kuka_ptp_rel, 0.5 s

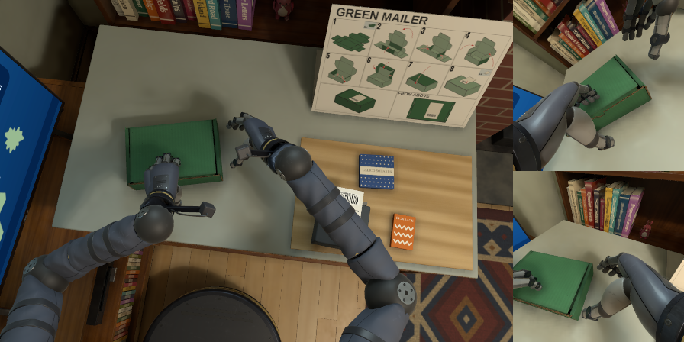R joints 63 32 -64 84 69 -51 48, 636 -37 286, -13 56 -82, 98 17 -5, 83, tips 15 -3 124, 21 95 126, 4 96 125, -13 96 121, -28 97 106. L joints 41 21 -51 113 8 -104 63, 533 90 253, 8 2 -100, -97 -22 -8, 82, tips 15 2 124, 21 -94 125, 4 -96 126, -12 -96 122, -27 -95 107. Torso joints 652. Base. Camera 351 -127 1214, 24 3 -97, 11 -99 0

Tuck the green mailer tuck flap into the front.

R: PTP_REL {A1 -0.01, A2 0.00, A3 0.02, A4 -0.04, A5 0.04, A6 0.01, A7 -0.06}
R: GRIP(83.2)
L: PTP_REL {A1 -0.19, A2 0.40, A3 -0.42, A4 -1.01, A5 2.01, A6 0.65, A7 0.81}
L: GRIP(80.7)
L: SET_middle({middle_x -0.5, middle_y 0.9, middle_z -1.4})
